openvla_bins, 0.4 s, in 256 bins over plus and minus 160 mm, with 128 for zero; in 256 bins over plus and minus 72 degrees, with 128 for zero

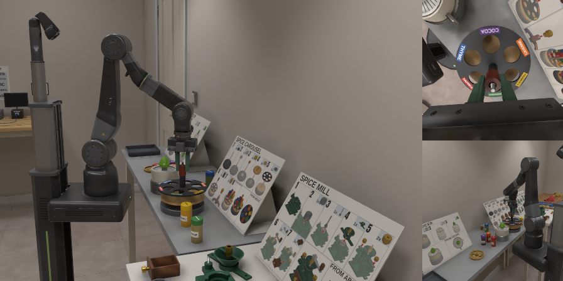R -114 109 1607, -2 97 23, 98 7 -18, 27. Camera 641, 2 -97 -22

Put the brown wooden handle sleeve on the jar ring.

128 129 128 128 128 128 97
